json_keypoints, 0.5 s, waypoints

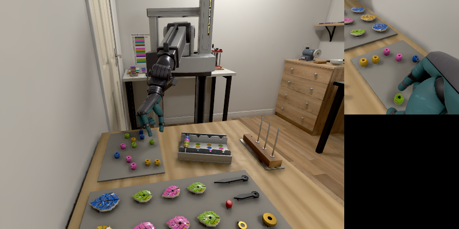R 670 -95 54, 31 29 -91, 64 -77 -3, 16, tips 15 22 122, 15 70 123, 6 36 87, -9 32 78, -19 32 70. Camera 1247 -14 372, -92 -3 -40, -2 100 -2
{"arm": {"points": [633.6, -130.4, 163.0, 658.9, -81.5, 54.9, 682.0, -109.1, 53.8], "thumb": [15.1, 22.3, 122.3], "index": [15.0, 69.9, 123.1], "middle": [6.0, 36.5, 87.1], "ring": [-9.1, 31.7, 78.3], "little": [-18.5, 32.0, 70.1]}}

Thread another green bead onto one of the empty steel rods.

{"arm": {"points": [631.1, -136.0, 160.5, 659.8, -91.1, 52.1, 677.7, -111.5, 51.8], "thumb": [15.3, 26.4, 120.5], "index": [15.5, 65.5, 122.1], "middle": [6.0, 35.8, 85.0], "ring": [-8.5, 31.0, 76.6], "little": [-17.3, 31.9, 69.8]}}
